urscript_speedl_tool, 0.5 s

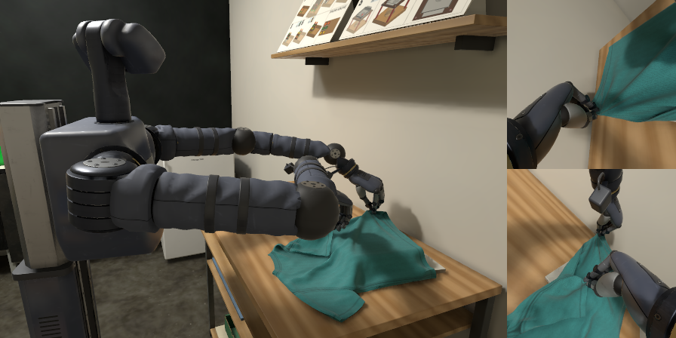R 227 404 881, 4 100 6, 85 -7 52, 0, tips 14 47 123, 22 50 126, 5 47 125, -13 47 122, -28 49 109. L 393 409 1009, 29 95 14, -75 13 65, 0, tips 14 -44 124, 22 -53 127, 3 -44 123, -13 -47 122, -28 -49 109. Base. Camera 1300, 0 26 97, 100 1 0

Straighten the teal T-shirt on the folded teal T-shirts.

speedl(in_tool([-0.022, -0.004, -0.001, -0.06, 0.14, -0.08]), a=5) # right
rq_move(255) # right
set_thumb([0.000, 0.000, 0.000]) # right
set_index([0.000, 0.000, 0.000]) # right
set_middle([0.000, 0.000, 0.000]) # right
set_ring([0.000, 0.000, 0.000]) # right
set_little([0.000, 0.000, 0.000]) # right
speedl(in_tool([0.007, -0.003, -0.024, 0.02, -0.03, 0.03]), a=5) # left
rq_move(255) # left
set_thumb([0.000, 0.000, 0.000]) # left
set_index([0.000, 0.000, 0.000]) # left
set_middle([0.000, 0.000, 0.000]) # left
set_ring([0.000, 0.000, 0.000]) # left
set_little([0.000, 0.000, 0.000]) # left
set_base([0.000, 0.000, 0.000])
